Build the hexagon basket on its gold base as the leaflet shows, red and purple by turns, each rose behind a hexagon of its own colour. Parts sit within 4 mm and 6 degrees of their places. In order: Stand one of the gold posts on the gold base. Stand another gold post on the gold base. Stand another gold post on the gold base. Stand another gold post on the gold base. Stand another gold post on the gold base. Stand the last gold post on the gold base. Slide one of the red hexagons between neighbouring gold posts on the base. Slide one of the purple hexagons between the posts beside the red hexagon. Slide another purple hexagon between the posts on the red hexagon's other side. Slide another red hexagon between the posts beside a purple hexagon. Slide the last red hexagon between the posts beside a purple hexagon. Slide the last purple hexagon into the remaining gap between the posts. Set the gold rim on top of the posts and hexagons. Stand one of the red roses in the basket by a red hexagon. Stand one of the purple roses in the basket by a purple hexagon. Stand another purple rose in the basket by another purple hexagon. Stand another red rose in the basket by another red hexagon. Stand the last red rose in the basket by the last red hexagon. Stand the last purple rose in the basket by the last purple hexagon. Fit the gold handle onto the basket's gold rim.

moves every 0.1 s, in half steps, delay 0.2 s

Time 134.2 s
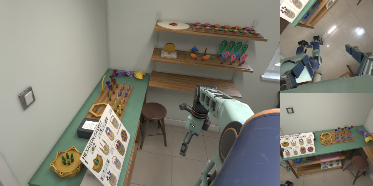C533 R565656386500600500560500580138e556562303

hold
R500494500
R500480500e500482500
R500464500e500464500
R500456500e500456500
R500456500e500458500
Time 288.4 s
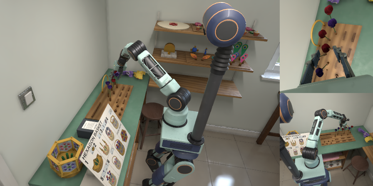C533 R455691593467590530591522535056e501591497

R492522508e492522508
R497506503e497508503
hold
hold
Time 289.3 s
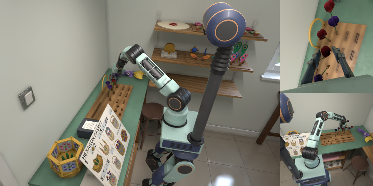C533 R453697596467590530591522535039e499596500

hold
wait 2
R500482500
R500460500
R502438500
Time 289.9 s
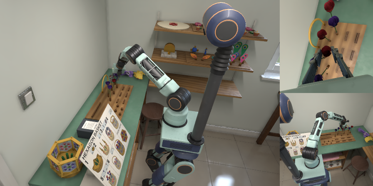C533 R453697596467590530591522535038e499596499

R500422498
R500400492500498500500
R500386480
R499386459500496498500e513446450
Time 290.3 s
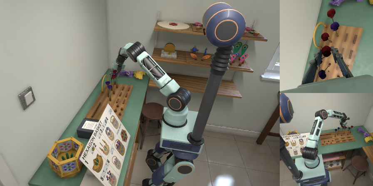C533 R453682595467589530591522535038e502588495

R496396435500494498500e514440433
R494418409502494498500
R494444393501492496500
R491468379501490496500
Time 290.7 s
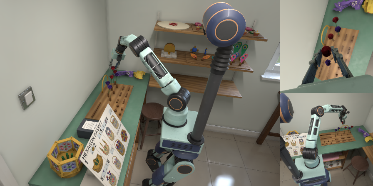C533 R452659584466589530590521539038e506574481

R488488374499490496500
R486500372501490496500
R486504372501490496500e535468420
R484506372501490496500
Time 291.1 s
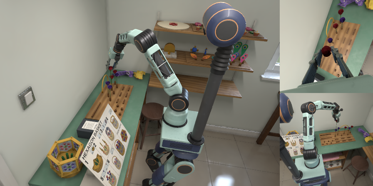C533 R451652558466590529587519545038e515562462

R481508371501488494500
R480506373501488494500
R478506374501488496500
R476506374501486496500
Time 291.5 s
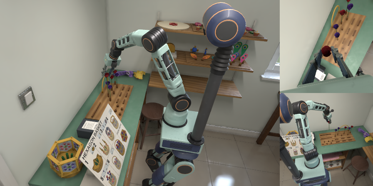C533 R447654531467590528584515553038e524557447

R474506375501486496500
R470506376501488496500e521500448
R470506377501488496500e514504446
R469504378501486496500
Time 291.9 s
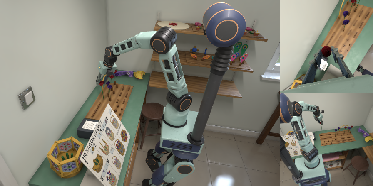C533 R442655503467591526579511561038e531555436

R467504378502486498500
R464506377502486498500
R463506379503488495500
R460506378501488496500
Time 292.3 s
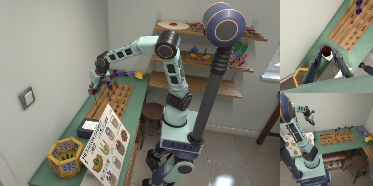C533 R436656476467591525573508568038e532557425

R459504380502488498500e490526445
R456504379502488498500e485532444
R455506381502488498500e480534449
R453506381502488498500
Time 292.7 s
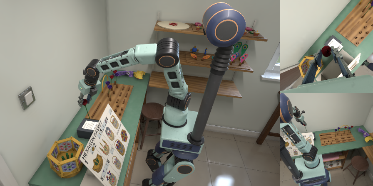C533 R428657450467591524567504574038e530563412

R453506381502490498500
R451506382500490498500
R447510385500490498500
R446520389500492500500
